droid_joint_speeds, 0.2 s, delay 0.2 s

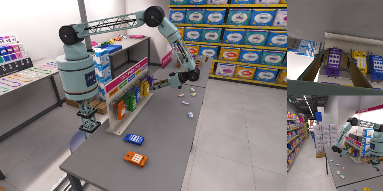R joints -10 75 72 8 95 5, 648 155 967, -89 0 -46, 0 -100 0, 54. Torso joints 340. Base. Camera 1068 -979 1574, -36 79 -50, 91 41 -1

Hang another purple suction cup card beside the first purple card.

[0.00, 0.00, 0.00, 0.00, 0.00, 0.00, 0.59, 0.000, 0.000, 0.000, 0.00]
